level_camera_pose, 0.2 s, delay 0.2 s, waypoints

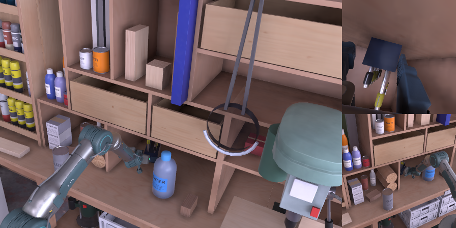R -73 1162 1526, 18 53 83, -98 0 21, 90. Camera 1204, 4 49 87, 100 -8 0
R482790631518553583402500521090

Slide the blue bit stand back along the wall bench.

R485791631523553582404500527090
